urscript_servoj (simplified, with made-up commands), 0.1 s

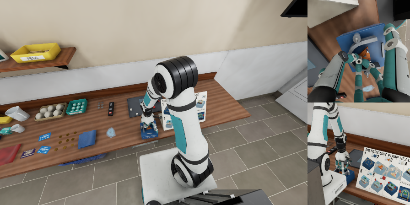R joints -18 26 129 0 25 -90, 440 127 103, 0 0 -100, -31 95 0, 14, tips 0 -14 146, 92 -30 144, 9 12 146, -9 12 146, -100 -33 140. Torso joints 766. Base. Camera 18 172 881, 63 -14 -76, -21 -98 0
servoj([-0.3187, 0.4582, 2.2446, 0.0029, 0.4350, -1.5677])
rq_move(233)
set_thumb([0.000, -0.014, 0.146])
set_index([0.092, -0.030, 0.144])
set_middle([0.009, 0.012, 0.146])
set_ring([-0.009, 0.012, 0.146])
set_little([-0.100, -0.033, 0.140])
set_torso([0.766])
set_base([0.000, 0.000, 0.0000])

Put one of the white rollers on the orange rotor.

rq_move(255)
set_thumb([0.000, -0.011, 0.144])
set_middle([0.006, 0.009, 0.144])
set_ring([-0.007, 0.009, 0.144])
set_little([-0.100, -0.032, 0.140])
set_base([0.000, 0.000, 0.0001])
